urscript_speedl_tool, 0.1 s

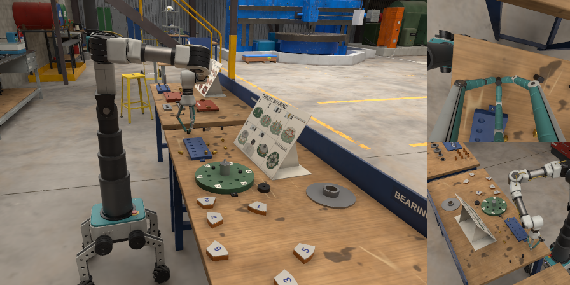R -134 588 1670, 0 100 1, 100 0 -6, 13, tips 0 -14 200, 11 7 201, -10 6 200. Base. Camera 1434, 1 37 93, 100 -1 0

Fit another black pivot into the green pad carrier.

speedl(in_tool([-0.003, 0.001, -0.024, 0.00, 0.00, 0.00]), a=5)
rq_move(255)
set_thumb([0.000, 0.068, -0.019])
set_index([-0.073, -0.042, -0.027])
set_middle([0.080, -0.049, -0.029])
set_base([0.000, 0.000, 0.00])
